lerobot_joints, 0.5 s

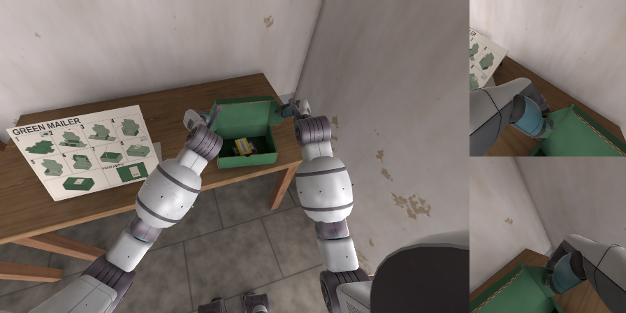R joints 13 11 3 117 1 -61 76, 696 -279 191, 65 45 -61, 57 -82 0, 0, tips 22 50 152, 30 66 155, 6 68 153. L joints 28 15 -38 113 -21 -76 114, 697 8 190, 63 -47 -61, -59 -81 1, 0, tips 21 -48 153, 28 -65 154, 5 -65 154. Torso joints 554. Base. Camera 119 -10 743, 57 -8 -82, -14 -99 0
{"right_j1.pos": 13.2, "right_j2.pos": 10.5, "right_j3.pos": 3.0, "right_j4.pos": 117.2, "right_j5.pos": 0.5, "right_j6.pos": -60.8, "right_j7.pos": 76.5, "right_grip.pos": 0, "right_thumb_x.pos": 21.8, "right_thumb_y.pos": 49.7, "right_thumb_z.pos": 152.2, "right_index_x.pos": 29.7, "right_index_y.pos": 65.5, "right_index_z.pos": 155.2, "right_middle_x.pos": 5.6, "right_middle_y.pos": 67.9, "right_middle_z.pos": 153.2, "left_j1.pos": 27.6, "left_j2.pos": 15.0, "left_j3.pos": -38.3, "left_j4.pos": 112.9, "left_j5.pos": -21.2, "left_j6.pos": -75.5, "left_j7.pos": 114.0, "left_grip.pos": 0, "left_thumb_x.pos": 21.4, "left_thumb_y.pos": -48.4, "left_thumb_z.pos": 152.8, "left_index_x.pos": 28.1, "left_index_y.pos": -65.5, "left_index_z.pos": 154.2, "left_middle_x.pos": 5.3, "left_middle_y.pos": -64.8, "left_middle_z.pos": 154.4, "t1.pos": 554.0, "forward.pos": 0.0, "left.pos": 0.0, "turn_left.pos": 0.0}

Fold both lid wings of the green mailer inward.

{"right_j1.pos": 14.2, "right_j2.pos": 7.0, "right_j3.pos": -6.1, "right_j4.pos": 117.9, "right_j5.pos": -21.5, "right_j6.pos": -67.9, "right_j7.pos": 94.6, "right_grip.pos": 0, "right_thumb_x.pos": 28.2, "right_thumb_y.pos": 83.5, "right_thumb_z.pos": 135.2, "right_index_x.pos": 28.5, "right_index_y.pos": 36.6, "right_index_z.pos": 140.6, "right_middle_x.pos": 6.7, "right_middle_y.pos": 58.5, "right_middle_z.pos": 148.5, "left_j1.pos": 32.8, "left_j2.pos": 8.8, "left_j3.pos": -46.8, "left_j4.pos": 107.2, "left_j5.pos": -32.4, "left_j6.pos": -90.6, "left_j7.pos": 126.3, "left_grip.pos": 0, "left_thumb_x.pos": 25.0, "left_thumb_y.pos": -85.2, "left_thumb_z.pos": 134.9, "left_index_x.pos": 28.0, "left_index_y.pos": -40.2, "left_index_z.pos": 141.3, "left_middle_x.pos": 6.5, "left_middle_y.pos": -51.7, "left_middle_z.pos": 148.0, "t1.pos": 553.7, "forward.pos": 0.0, "left.pos": 0.0, "turn_left.pos": 0.0}
